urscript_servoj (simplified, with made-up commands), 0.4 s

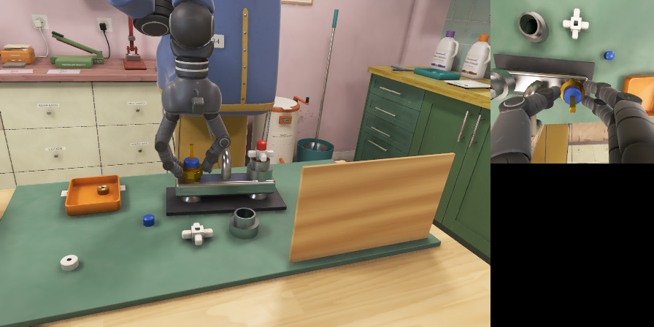R joints 125 34 -127 115 -64 19 -102, 701 -191 104, 0 0 -100, -4 -100 0, 37, tips 0 -31 176, 15 28 178, -15 28 178. Torso joints 622. Base. Camera 1365 -271 410, -88 26 -41, 25 97 6
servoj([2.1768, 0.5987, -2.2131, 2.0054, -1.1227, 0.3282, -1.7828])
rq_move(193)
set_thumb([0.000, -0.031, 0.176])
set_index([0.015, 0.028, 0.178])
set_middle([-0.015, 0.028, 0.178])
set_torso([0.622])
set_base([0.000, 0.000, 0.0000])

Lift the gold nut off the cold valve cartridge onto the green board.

servoj([2.2271, 0.6043, -2.1876, 1.9984, -1.1649, 0.3867, -1.7923])
rq_move(218)
set_thumb([0.000, -0.012, 0.170])
set_index([0.015, 0.014, 0.174])
set_middle([-0.015, 0.014, 0.174])
